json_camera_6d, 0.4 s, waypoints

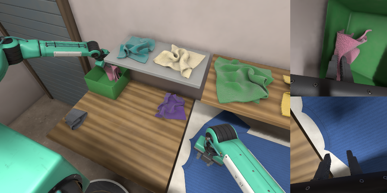R 247 266 652, 2 67 75, 78 46 -43, 36. L -246 -217 1070, 22 23 95, -35 93 -15, 8. Base. Camera 808, -1 -66 -75
{"right": {"position": [0.247, 0.266, 0.652], "rotation": [0.630, -0.587, 0.508, 0.776, 0.459, -0.431], "gripper": 0.036}, "left": {"position": [-0.246, -0.217, 1.070], "rotation": [0.912, 0.296, -0.285, -0.347, 0.927, -0.146], "gripper": 0.008}, "base": [0.000, 0.000, 0.000]}

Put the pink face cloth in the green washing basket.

{"right": {"position": [0.247, 0.266, 0.652], "rotation": [0.630, -0.587, 0.508, 0.776, 0.460, -0.431], "gripper": 0.036}, "left": {"position": [-0.274, -0.150, 1.051], "rotation": [0.914, 0.295, -0.279, -0.384, 0.853, -0.354], "gripper": 0.006}, "base": [0.000, 0.000, 0.000]}
